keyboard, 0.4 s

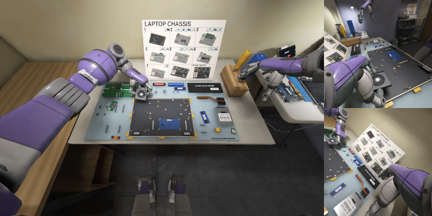R 334 306 269, 0 100 0, -33 0 94, 96, tips 15 -12 123, 21 106 124, 4 106 125, -13 107 122. L -111 464 345, -1 90 -44, -100 1 5, 31, tips 16 -16 108, 16 -78 109, 6 -45 63, -10 -43 56. Base. Head 0 60. Camera 511, 0 87 50, 100 0 0

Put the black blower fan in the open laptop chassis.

L> f1 s6 e16 x15
